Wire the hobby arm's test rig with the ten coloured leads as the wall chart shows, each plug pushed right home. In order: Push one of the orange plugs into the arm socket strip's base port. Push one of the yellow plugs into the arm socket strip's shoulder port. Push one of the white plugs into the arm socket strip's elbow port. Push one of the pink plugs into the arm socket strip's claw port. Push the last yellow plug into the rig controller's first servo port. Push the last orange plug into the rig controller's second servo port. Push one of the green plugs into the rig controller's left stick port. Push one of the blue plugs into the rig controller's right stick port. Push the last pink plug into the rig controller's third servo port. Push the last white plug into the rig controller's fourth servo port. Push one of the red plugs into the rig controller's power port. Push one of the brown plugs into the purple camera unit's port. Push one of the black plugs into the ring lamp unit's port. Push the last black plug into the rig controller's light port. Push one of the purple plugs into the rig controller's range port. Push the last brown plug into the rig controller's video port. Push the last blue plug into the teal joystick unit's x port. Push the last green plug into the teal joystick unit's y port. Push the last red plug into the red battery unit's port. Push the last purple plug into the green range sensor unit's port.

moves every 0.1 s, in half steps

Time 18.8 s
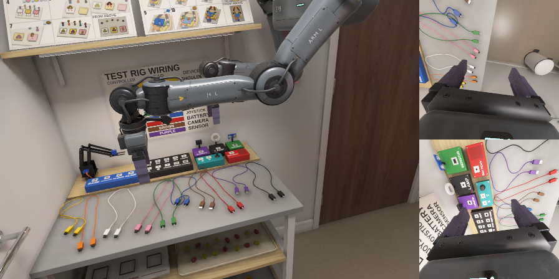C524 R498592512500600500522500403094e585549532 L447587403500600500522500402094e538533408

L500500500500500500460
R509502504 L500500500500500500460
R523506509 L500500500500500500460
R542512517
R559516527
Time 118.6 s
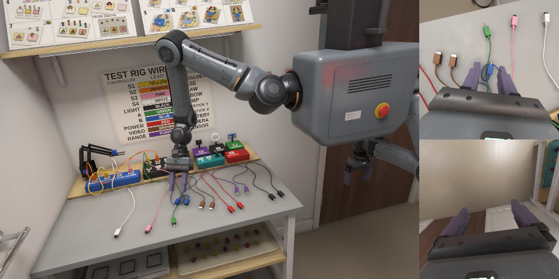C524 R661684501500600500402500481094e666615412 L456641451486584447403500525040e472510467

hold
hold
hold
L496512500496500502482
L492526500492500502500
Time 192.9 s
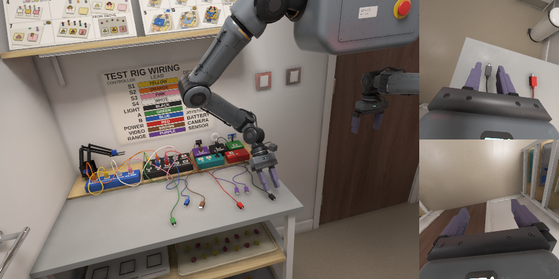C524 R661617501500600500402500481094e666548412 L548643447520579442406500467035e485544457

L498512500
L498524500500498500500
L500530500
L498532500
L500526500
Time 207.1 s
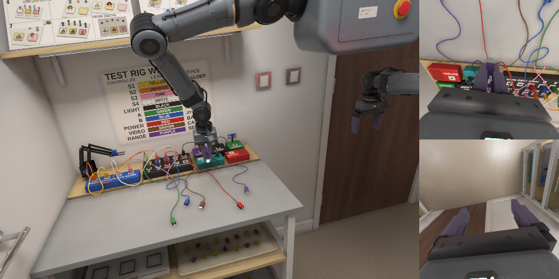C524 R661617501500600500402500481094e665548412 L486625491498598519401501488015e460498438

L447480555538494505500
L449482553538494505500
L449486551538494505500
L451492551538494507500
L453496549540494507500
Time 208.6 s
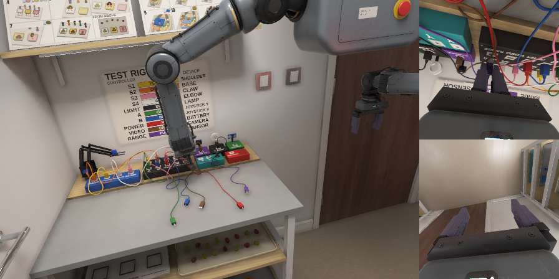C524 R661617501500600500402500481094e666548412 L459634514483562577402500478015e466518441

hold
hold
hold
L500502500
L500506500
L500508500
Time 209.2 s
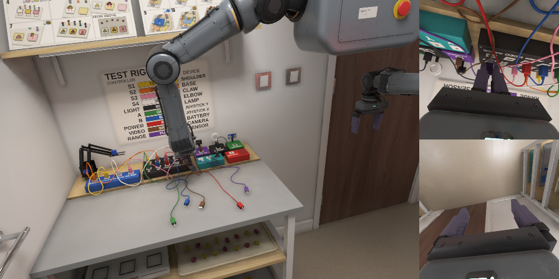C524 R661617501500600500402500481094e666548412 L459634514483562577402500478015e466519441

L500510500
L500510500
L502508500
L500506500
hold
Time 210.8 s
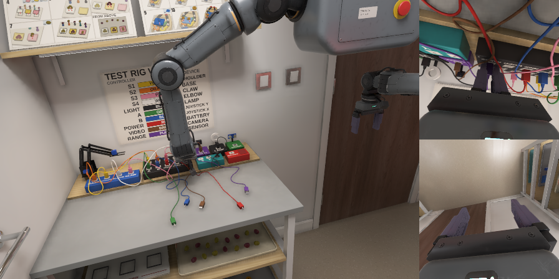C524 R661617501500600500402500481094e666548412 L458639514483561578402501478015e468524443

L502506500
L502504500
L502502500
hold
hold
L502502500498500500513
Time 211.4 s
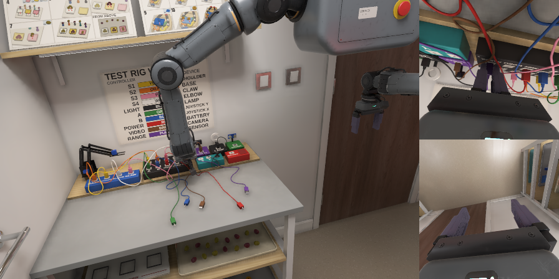C524 R661617501500600500402500481094e666548412 L458639514483562577402500478015e468523442

hold
hold
hold
hold
hold
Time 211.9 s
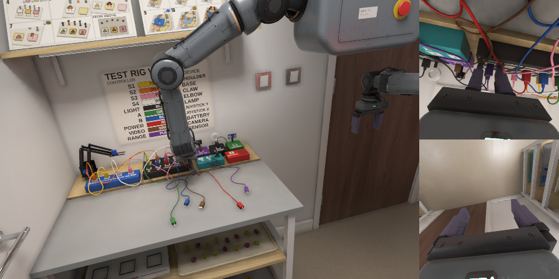C524 R661617501500600500402500481094e666548412 L459639514483562577402500478028e468523443

L500496498
L502482490
L505466478
L507450462494502498500
L511444450484506496503
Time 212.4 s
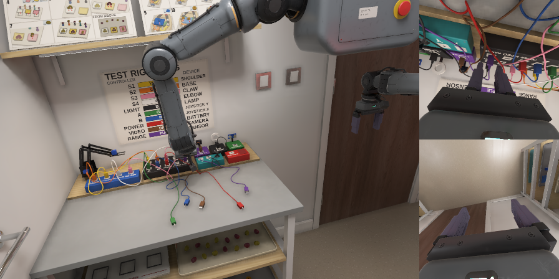C524 R661617501500600500402500481094e666548412 L460630508484565574402500479028e464515439

L513456448476508495500
L515474450470510495500
L517484450466512493500
L515486450464512493503
L515492450464510495500
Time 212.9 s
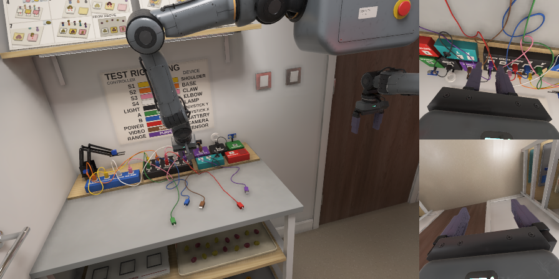C524 R661617501500600500402500481094e665548412 L464624495493583556401500487033e460495432

L517496450466510495500
L517500450466512497500
L515504450464512497500
L515508450464512497500
L515510448464512499500
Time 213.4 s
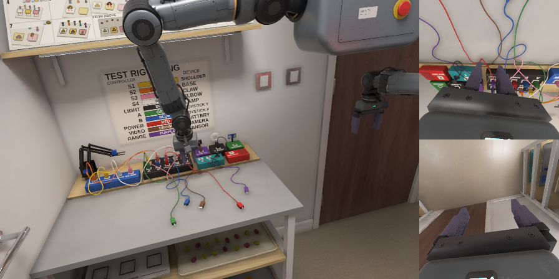C524 R661617501500600500402500481094e666548412 L469625479500597523400500499033e459489430

L515516446464512501500
L517518448466510501500
L517520448466510501500
L515522448466512501500
L517524446464512503500
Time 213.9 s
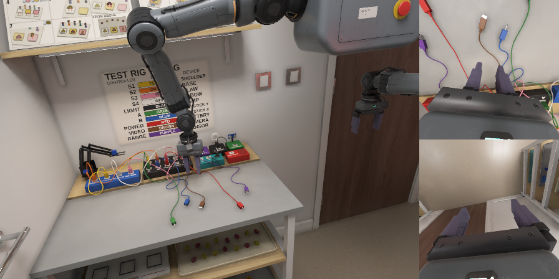C524 R661617501500600500402500481094e666548412 L473630465500600491400501510033e459495434

L517524446464512505500
L517524448466512505500e507546542
L517524446466510505500
L515524448466510507500
L517524450466510507500
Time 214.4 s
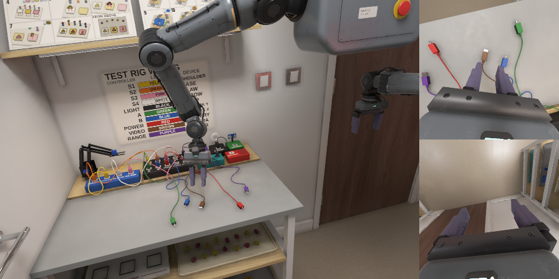C524 R661617501500600500402500481094e666548412 L478636451493593463402500519033e462508444

L515524458470510507500
L511526468472508505500
L507524478478504505500
L504520490484502506500
L500514496488502504500
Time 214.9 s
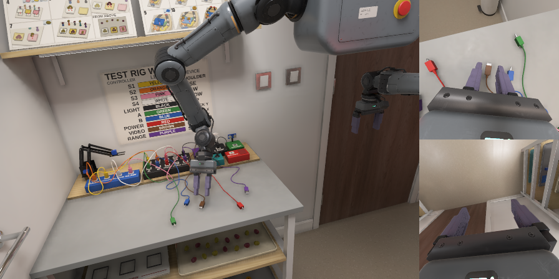C524 R661617501500600500402500481094e666548412 L480642444485580442403500525033e468522455

L500510500492500502500
L500506500
hold
hold
hold
L500512500
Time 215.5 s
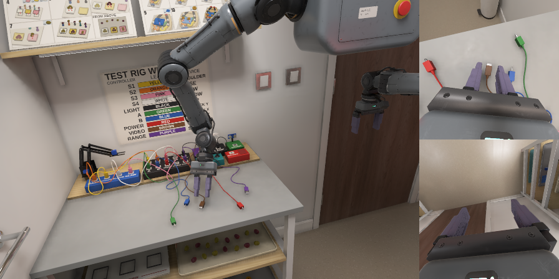C524 R661617501500600500402500481094e666548412 L480644444485579440403500525033e470525457

L498526498
L500532498
L498530500500498500500
L500524502
L500516502
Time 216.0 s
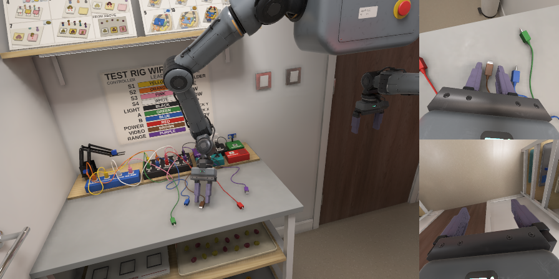C524 R661617501500600500402500481094e666548412 L480651444486579440403500524033e474530459

L500508500
hold
L500502498500500500467
hold
hold
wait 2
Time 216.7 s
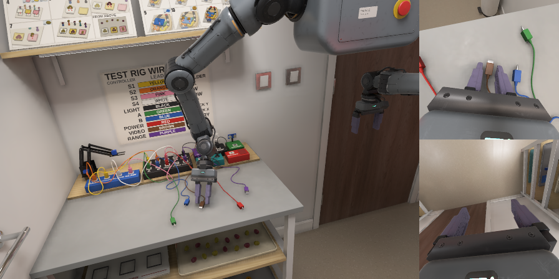C524 R661617501500600500402500481094e666548412 L480652444485579440403500524022e474530459

L500502498
hold
hold
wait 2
L502490498506500498500
L500474500514500496500
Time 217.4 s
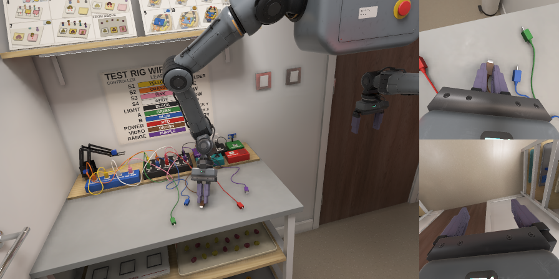C524 R661617501500600500402500481094e666548412 L480650444486581442403500524015e473529458

L494458504522500495500
L494448512528498493500
L489448526532494493500
L481456542534492493500
L475462553536490491500
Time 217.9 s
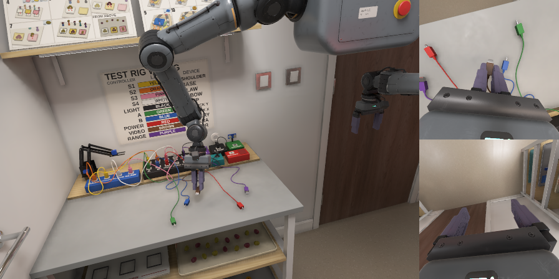C524 R661617501500600500402500481094e665548412 L477637451493594467402500520015e462509443

L473466559536488493500
L473470561534486495500
L472470563534486495500
L471470561534488495500
L471470559534488497500
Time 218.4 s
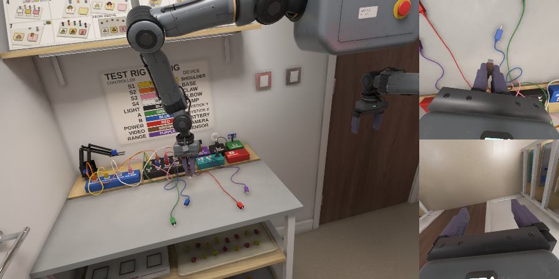C524 R661617501500600500402500481094e666548412 L469629467500600499400500508015e459494433

L473474559536486497500
L473476559536486499500
L473480557534488501500
L475482557534488501500
L475484553536488501500
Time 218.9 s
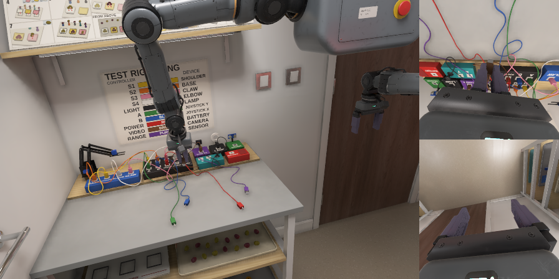C524 R661617501500600500402500481094e666548412 L461623484499595531400500495015e459488429

L475488553536490501500
L475492553536490503500
L477496551536488505500
L477496549536488505500
L477500549534490505500
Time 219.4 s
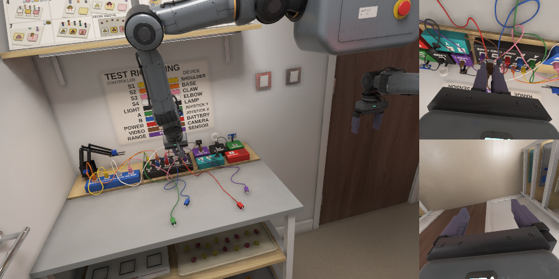C524 R661617501500600500402500481094e666548412 L455621498492579560401501485015e460493431

L477506549534490507500
L479514548534488507500e509566528
L483536536526490505500e515578532
L489556526518494504500e521584537
L496560512e523574527
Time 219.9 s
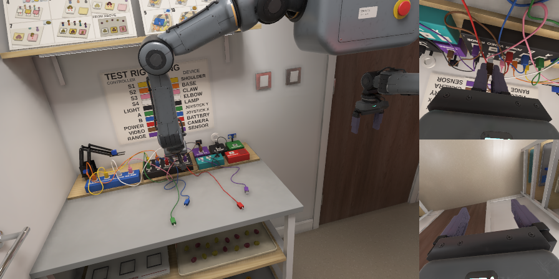C524 R661617501500600500402500481094e666548412 L450630508483562576402500478015e463511438

L500550506e520554518
L494530506500500500500
L492514512
L490504514
L494500512
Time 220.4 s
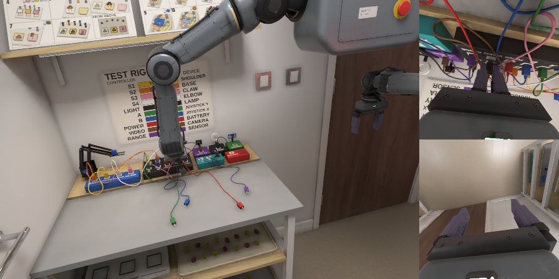C524 R661617501500600500402500481094e666548412 L448635511483562577402500478015e466519441

L496500508
hold
L500500500
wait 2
L500502500
L500506500
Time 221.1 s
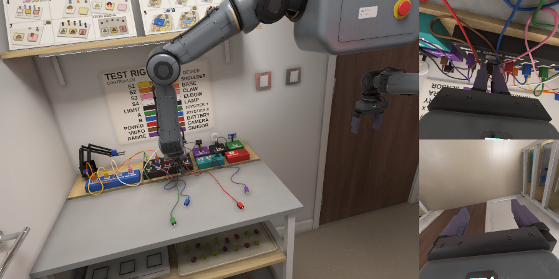C524 R661617501500600500402500481094e666548412 L448635511483562577402500478015e466519442

L500508500
L500510500
L500510498
L500510498
L500512498
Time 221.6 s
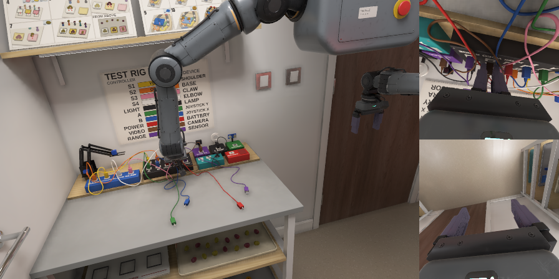C524 R661617501500600500402500481094e666548412 L448637511483561577402501478015e467522442

L502516500
L502518500
L502520500
L502512500
L502506498
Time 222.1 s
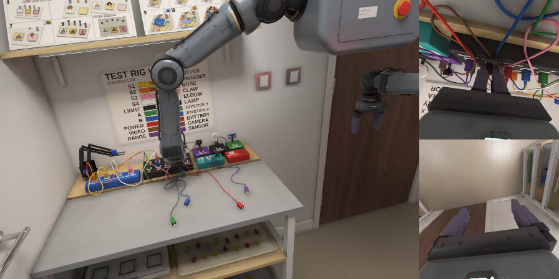C524 R661617501500600500402500481094e666548412 L448639511483561578402501478015e468524443

L502502498
hold
hold
L502502500498500500513
hold
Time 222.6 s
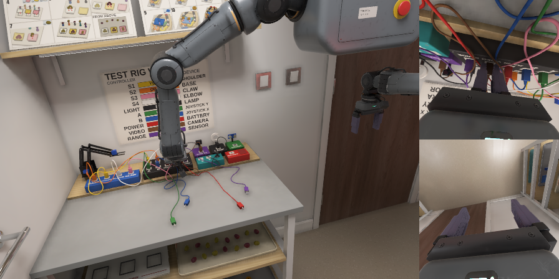C524 R661617501500600500402500481094e666548412 L448639511483562577402500478015e468523443

hold
L502502498500500500500
hold
hold
L500496500
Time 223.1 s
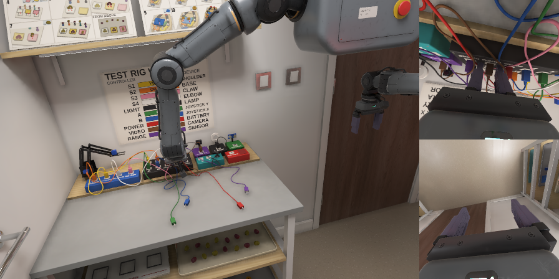C524 R661617501500600500402500481094e666548412 L448639511483562577402500478028e468523443

L502482492
L504464480498500500500
L507450464492502498500
L509444454486506496503
L511456450476508495500
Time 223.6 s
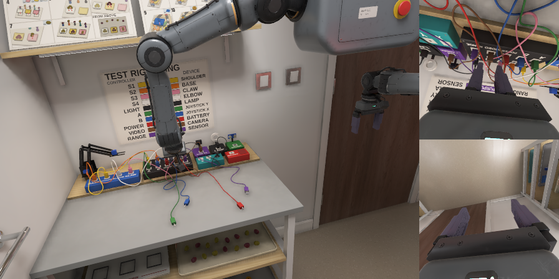C524 R661617501500600500402500481094e666548412 L450628503486568572402500480028e462509437

L513474452468510493500
L513484456466512493500
L513488456466512495500
L513492456464510495500
L513496454464510495500
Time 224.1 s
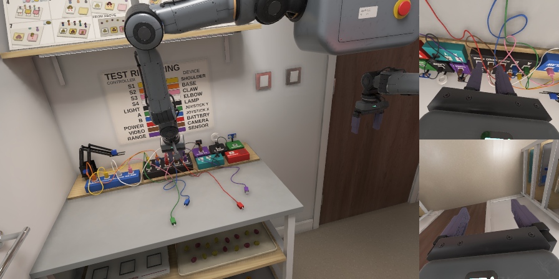C524 R661617501500600500402500481094e666548412 L454624490495588547401500490031e460492431

L511500456466512497500
L511506454464512497503
L513508454464510497500
L513512454464510499500
L511516454464512499500
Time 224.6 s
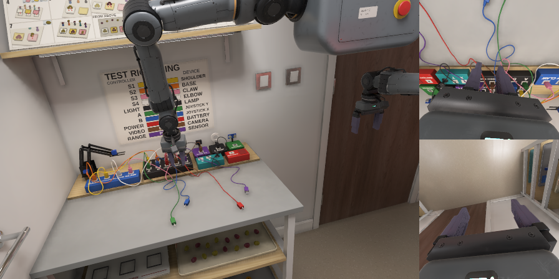C524 R661617501500600500402500481094e666548412 L457626478500599517400500501034e459489430

L513518454466512499500
L513520452466512501500
L513524452464512503500
L513524454464510503500
L513524454466510505500
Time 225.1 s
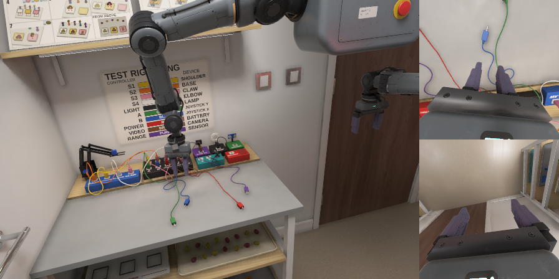C524 R661617501500600500402500481094e666548412 L460631466499599487401501510034e460497437

L513524452466512505500
L515524452466512505500e509544546
L513524454466512505500
L511522458466510507500
L511524462470508507500
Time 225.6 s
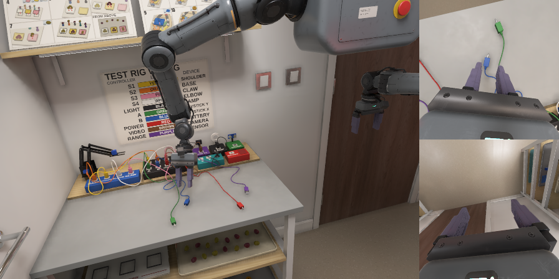C524 R661617501500600500402500481094e666548412 L464638452490589455402501522034e462510448

L509524472474508507500
L504524482478504505500
L502522490482502504500
L502516496488502504500
L502510500492500502500
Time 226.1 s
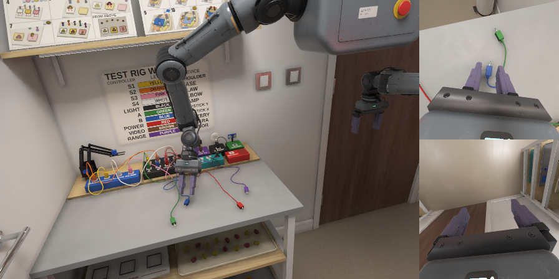C524 R661617501500600500402500481094e666548412 L465643449485579441403500525034e469522458

L500504500496500502500
hold
hold
hold
L498512500
L496526500500498500500
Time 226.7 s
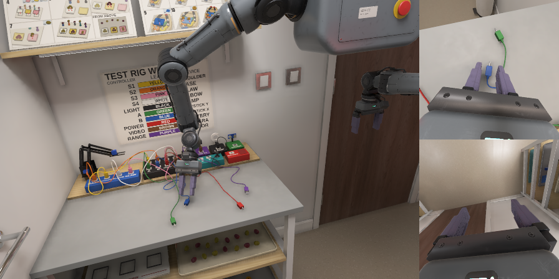C524 R661617501500600500402500481094e666548412 L465644449485579440403500525034e470524459

L498532500
L498532502
L498526500
L498518500
L498508500
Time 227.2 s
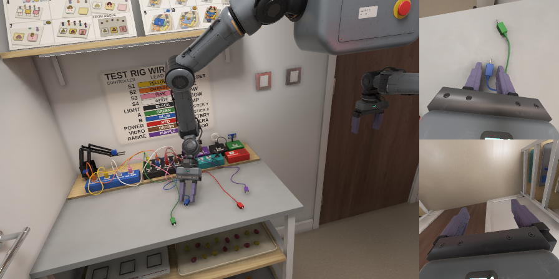C524 R661617501500600500402500481094e666548412 L464652449485578440403500524034e474530462

hold
L500504502502500500466
hold
hold
hold
hold
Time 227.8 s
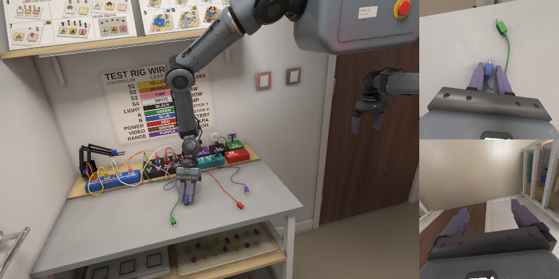C524 R661617501500600500402500481094e666548412 L464652449485579440403500524019e474529462

hold
hold
hold
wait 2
L504490498506500496500
L504476500514498494500
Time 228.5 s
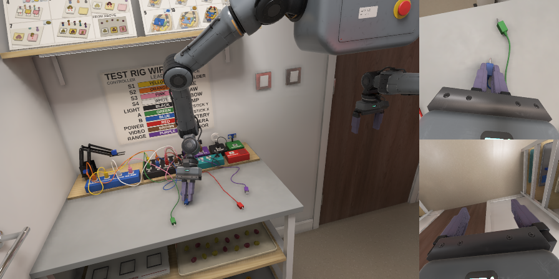C524 R661617501500600500402500481094e666548412 L465650449486581443403501524015e473528461

L498456504524498495500
L500446514530498493500
L505446528534494493500
L511454546536490493500
L513462558534488493500
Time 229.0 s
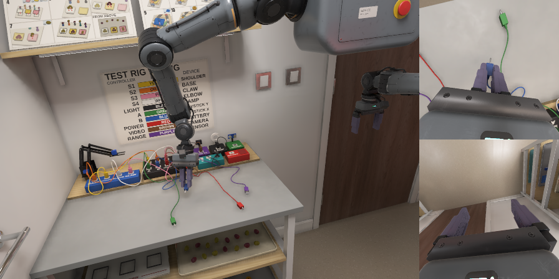C524 R661617501500600500402500481094e665548412 L466637457494595469402499519015e462508444

L512466566534488493500
L512468568536488493500
L512468566536486495500
L514470564536486495500
L514470566536488497500
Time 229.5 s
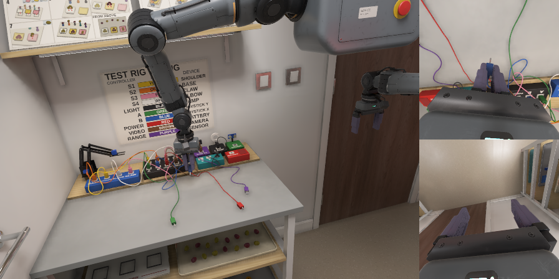C524 R661617501500600500402500481094e666548412 L469628475500600501400500506015e459496436

L512474564536488499500
L511476562536486499500
L511480560536488499500
L513484560536488501500
L513488560536488503500
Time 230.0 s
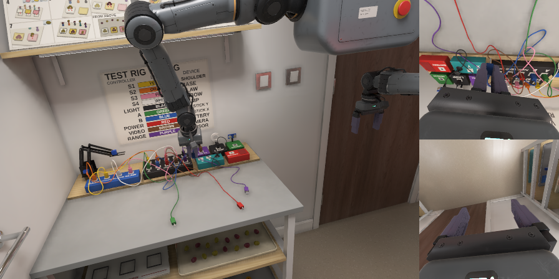C524 R661617501500600500402500481094e666548412 L473622492498594534400500494015e459492432

L513492558536488503500
L511494556538490503500
L511498554536490505500
L511500554536488505500
L511504554536488505500e507552526
